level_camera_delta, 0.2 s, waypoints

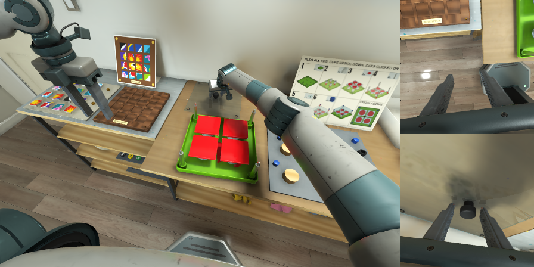R 96 558 775, -10 82 57, -99 0 -17, 56. L -317 327 358, 0 100 0, 99 0 -17, 60. Base. Camera 584, 0 77 64, 100 0 0

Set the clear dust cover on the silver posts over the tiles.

R499500500500500500464 L500500500 B500500500
